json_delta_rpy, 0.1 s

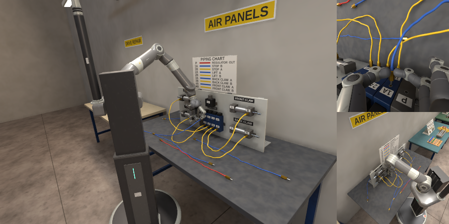R 166 -547 149, -38 -18 -91, 78 46 -42, 5, tips 0 -17 158, 30 100 175, 0 11 160, -30 94 176. Base. Camera -1201 -196 701, 95 -7 -31, -10 -99 -10

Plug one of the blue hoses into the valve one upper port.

{"arm": {"position": {"x": 0.7, "y": -0.3, "z": 0.6}, "grip": 0.00}}
